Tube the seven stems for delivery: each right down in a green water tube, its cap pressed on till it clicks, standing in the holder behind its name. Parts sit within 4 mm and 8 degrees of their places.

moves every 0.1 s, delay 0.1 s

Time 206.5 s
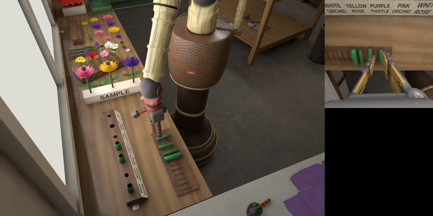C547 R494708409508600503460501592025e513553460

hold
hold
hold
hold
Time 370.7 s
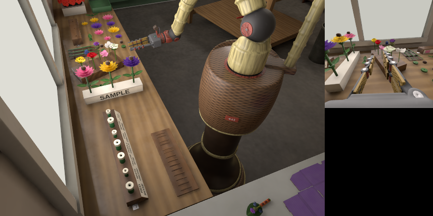C547 R450691560404512473473500596028e545593533

R471518505499508507500
R477514501499507504500
R484510499499505503500
R489506497
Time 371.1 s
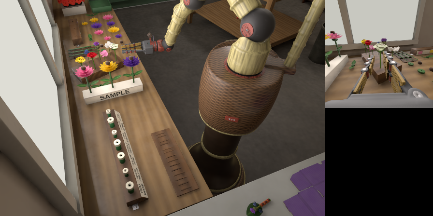C547 R439699564402502482482499598028e538608532

R494503497500501501500
hold
hold
hold
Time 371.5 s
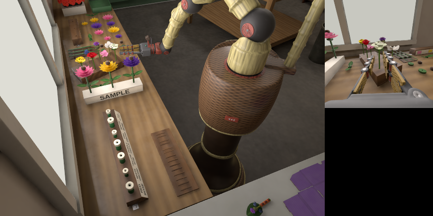C547 R435701564401500486486500599028e536611531

hold
hold
R500498497
R500498496
hold
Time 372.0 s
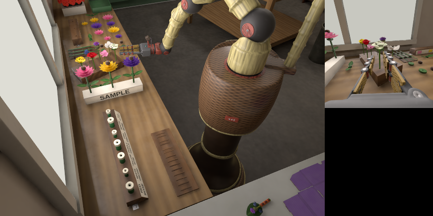C547 R435702563401500486486500599028e536611531

hold
hold
R490498499500500500489
R480499499
R474499497
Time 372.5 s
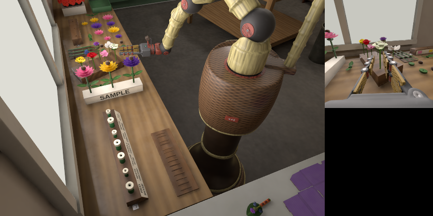C547 R434702563401500486486500599028e535611531

R479499497
R488498497
R497497498
hold
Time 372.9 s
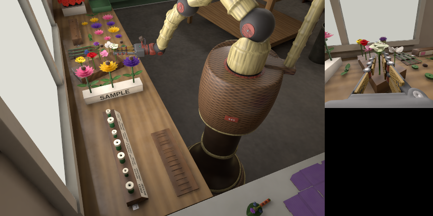C547 R425702562401500486486500599017e531614529

R501497499500501500490
Re504510494
Re505509493
hold
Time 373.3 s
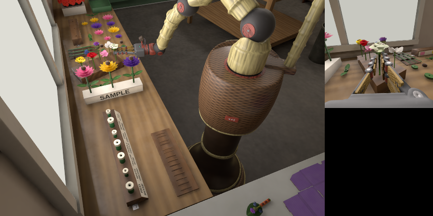C547 R425702562401500487487500599007e531614529

R501498498501500500497
hold
hold
R501498499
